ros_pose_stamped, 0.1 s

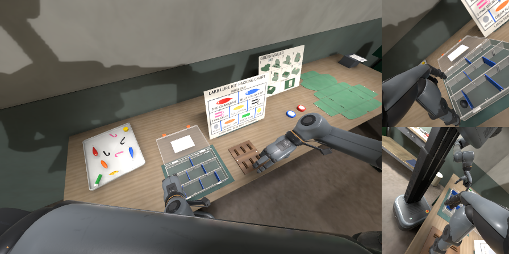R 376 -300 155, -6 5 -100, -50 86 7, 96, tips 17 -13 122, 29 104 124, 6 107 125, -13 40 66. L 244 81 100, 4 2 -100, -87 -50 -4, 63, tips 17 7 123, 29 -101 125, 6 -44 75, -13 -41 66. Base. Head 6 54. Camera 122 6 729, 58 6 -81, 10 -99 0
right_pose: {position: {x: 0.3760, y: -0.3004, z: 0.1547}, orientation: {x: 0.260, y: -0.965, z: -0.030, w: 0.021}}
right_gripper: {position: 0.0960}
right_thumb: {thumb_x: 0.0170, thumb_y: -0.0131, thumb_z: 0.1217}
right_index: {index_x: 0.0289, index_y: 0.1043, index_z: 0.1241}
right_middle: {middle_x: 0.0056, middle_y: 0.1069, middle_z: 0.1248}
right_ring: {ring_x: -0.0131, ring_y: 0.0401, ring_z: 0.0664}
left_pose: {position: {x: 0.2443, y: 0.0810, z: 0.0996}, orientation: {x: -0.865, y: 0.501, z: -0.010, w: 0.018}}
left_gripper: {position: 0.0631}
left_thumb: {thumb_x: 0.0170, thumb_y: 0.0070, thumb_z: 0.1230}
left_index: {index_x: 0.0286, index_y: -0.1013, index_z: 0.1249}
left_middle: {middle_x: 0.0056, middle_y: -0.0439, middle_z: 0.0747}
left_ring: {ring_x: -0.0132, ring_y: -0.0406, ring_z: 0.0662}
base: {forward: 0.0000, left: 0.0000, turn_left: 0.000}
head: {pan: 0.105, tilt: 0.946}

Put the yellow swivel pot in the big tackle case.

right_pose: {position: {x: 0.3764, y: -0.2998, z: 0.1547}, orientation: {x: 0.260, y: -0.965, z: -0.030, w: 0.021}}
right_thumb: {thumb_x: 0.0173, thumb_y: -0.0129, thumb_z: 0.1216}
right_index: {index_x: 0.0295, index_y: 0.1061, index_z: 0.1229}
right_middle: {middle_x: 0.0056, middle_y: 0.1071, middle_z: 0.1248}
right_ring: {ring_x: -0.0131, ring_y: 0.0402, ring_z: 0.0664}
left_pose: {position: {x: 0.2723, y: 0.1173, z: 0.1008}, orientation: {x: -0.862, y: 0.507, z: -0.011, w: 0.018}}
left_gripper: {position: 0.0441}
left_thumb: {thumb_x: 0.0170, thumb_y: -0.0081, thumb_z: 0.1234}
left_index: {index_x: 0.0276, index_y: -0.0896, index_z: 0.1248}
left_middle: {middle_x: 0.0056, middle_y: -0.0439, middle_z: 0.0746}
left_ring: {ring_x: -0.0132, ring_y: -0.0406, ring_z: 0.0658}
base: {forward: 0.0001, left: -0.0001, turn_left: 0.000}
